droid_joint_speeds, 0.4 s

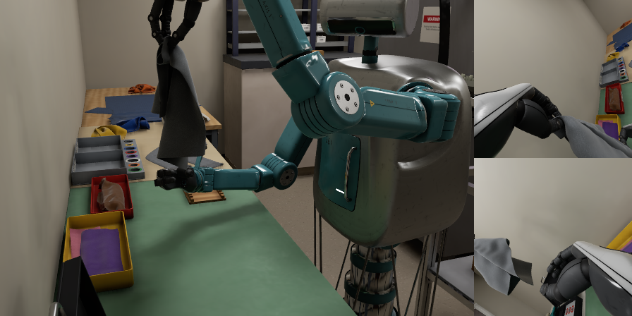R joints 28 3 -20 84 113 -35 11, 547 27 230, -9 92 38, 100 10 -1, 24, tips 15 27 124, 21 66 125, 4 66 126. L joints 102 21 -30 74 71 -92 1, 571 118 533, 26 -27 -93, -65 66 -37, 0, tips 16 -40 123, 22 -54 125, 4 -53 124. Torso joints 322. Base. Camera 701 1020 589, -27 -91 -31, -96 28 0

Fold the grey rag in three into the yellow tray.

[-0.32, -0.14, -0.13, 0.43, -0.36, 0.75, 0.11, 0.75, 0.000, 0.000, 0.000, 0.000, 0.000, 0.000, 0.000, 0.000, 0.000, 0.00, 0.00, 0.00, 0.00, 0.00, 0.00, 0.00, 1.00, 0.000, 0.000, 0.000, 0.000, 0.000, 0.000, 0.000, 0.000, 0.000, 0.000, 0.000, 0.000, 0.000]
